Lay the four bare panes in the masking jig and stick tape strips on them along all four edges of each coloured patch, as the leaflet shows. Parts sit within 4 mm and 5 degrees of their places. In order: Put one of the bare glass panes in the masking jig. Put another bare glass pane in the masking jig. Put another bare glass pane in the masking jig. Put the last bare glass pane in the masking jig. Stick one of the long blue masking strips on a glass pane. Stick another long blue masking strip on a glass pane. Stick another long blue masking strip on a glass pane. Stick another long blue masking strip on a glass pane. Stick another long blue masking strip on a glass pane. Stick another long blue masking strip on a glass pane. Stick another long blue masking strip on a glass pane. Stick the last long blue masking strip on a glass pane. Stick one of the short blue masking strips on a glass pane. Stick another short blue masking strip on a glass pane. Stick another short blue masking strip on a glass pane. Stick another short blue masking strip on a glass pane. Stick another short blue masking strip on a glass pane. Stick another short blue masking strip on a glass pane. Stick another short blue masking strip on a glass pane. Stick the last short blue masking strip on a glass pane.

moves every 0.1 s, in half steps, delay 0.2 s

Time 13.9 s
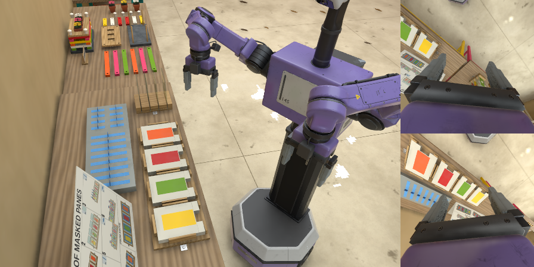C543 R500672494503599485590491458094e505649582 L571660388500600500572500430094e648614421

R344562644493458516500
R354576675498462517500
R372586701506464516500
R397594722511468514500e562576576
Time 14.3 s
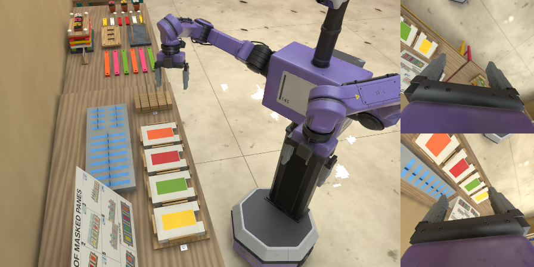C543 R472681514501597477599496485094e509665595 L571660388500600500572500430094e648614421

R426596734517470512500e570562569
R455592739521474506500e577546566
R483580731523474502500e574536556
R508568714523478499500e573528548
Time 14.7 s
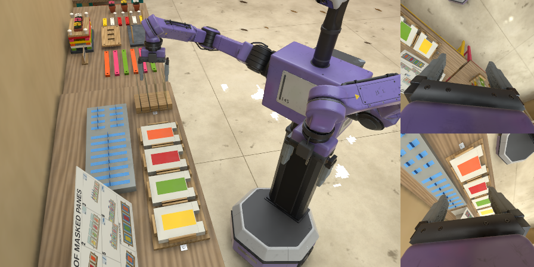C543 R456695547498598481600503503094e518675604 L571660388500600500572500430094e648614421

R521554690522480498500e566520539
R527542656519486495500e557510531
R527528618515488496500
R521518576512492495500
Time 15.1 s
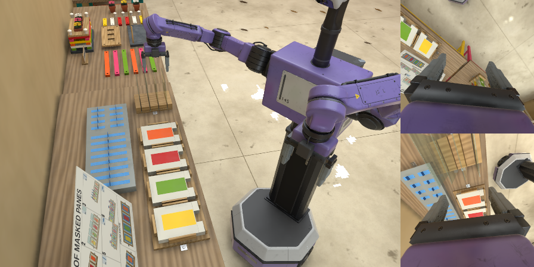C543 R455708586499600493598502518094e531681613 L571660388500600500572500430094e648614421

R513508538
hold
hold
R500498500
